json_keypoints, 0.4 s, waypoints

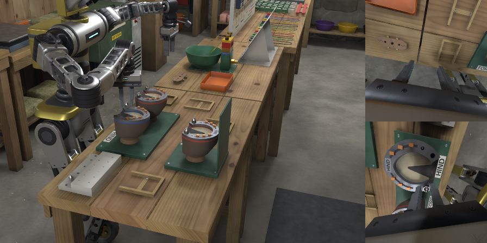R 290 -116 1009, 0 0 -100, -94 -35 0, 23. L 300 390 1063, 0 0 -100, -7 -100 0, 60. Base. Camera 864 -1457 1653, -23 87 -44, 96 27 2
{"right": {"points": [289.9, -116.4, 1128.9, 309.8, -108.9, 1008.9, 269.6, -123.7, 1008.9]}, "left": {"points": [300.1, 389.7, 1183.2, 297.2, 350.4, 1063.1, 302.9, 429.8, 1063.4]}, "base": [0.0, 0.0, 0.000]}

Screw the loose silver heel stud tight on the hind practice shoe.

{"right": {"points": [289.9, -116.2, 1126.9, 298.6, -96.9, 1006.9, 280.7, -135.8, 1006.9]}, "left": {"points": [299.8, 390.1, 1183.1, 297.5, 350.6, 1063.0, 303.2, 430.0, 1063.2]}, "base": [-0.4, 0.0, 0.000]}
